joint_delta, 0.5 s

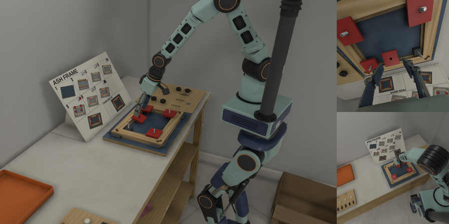R joints -66 32 -31 120 27 14 1, 447 292 82, 35 10 -93, -27 96 0, 66. Torso joints 401. Base. Camera -371 1191 772, 51 -70 -50, -80 -61 4

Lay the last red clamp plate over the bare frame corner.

R530510534518513451485500 B500500500
